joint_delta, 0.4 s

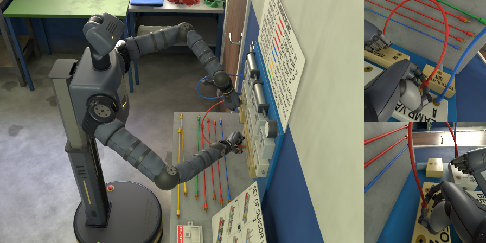R joints 66 33 -91 82 55 -7 -40, 663 -28 934, 77 15 -61, -5 98 18, 3, tips 18 34 107, 20 58 108, 6 46 63, -10 43 56, -22 42 51. L joints 101 26 -111 88 71 -72 -47, 638 183 1040, 55 67 -49, 0 59 81, 2, tips 18 -35 106, 18 -58 107, 7 -45 62, -10 -43 55, -22 -42 51. Torso joints 758. Base. Camera 407 -1213 2197, -2 73 -68, 100 4 1

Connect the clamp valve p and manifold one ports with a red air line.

R506498492495506504500497t502514493i501486491m500500500r500500500l500500500 L495494501486501502497498t501492496i502510494m500500500r499500500l500500501 B500500500
